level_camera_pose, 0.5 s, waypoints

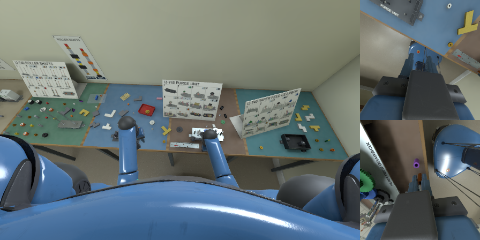R 165 894 282, 0 100 0, -5 0 -100, 12. L -249 766 290, 0 100 0, 97 0 25, 33. Base. Camera 1726, 0 87 50, 100 0 0
R541723320500600500495500400012 L438692323500600500597500525033 B500500500

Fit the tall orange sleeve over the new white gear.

R541716320500600500493500400000
